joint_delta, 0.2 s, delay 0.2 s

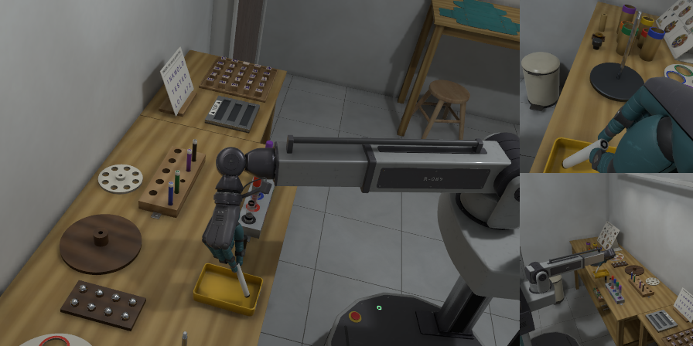R joints -5 86 183 43 -86 -54, 668 199 114, -38 18 -91, 43 90 -1, 0, tips 16 39 121, 16 61 122, 7 32 70, -8 28 64, -17 31 57. Torso joints 614. Camera 711 992 1021, -6 -78 -62, -99 -3 13

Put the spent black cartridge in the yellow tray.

R500484500490530473500t501509496i501492498m500500501r500500498l501500502
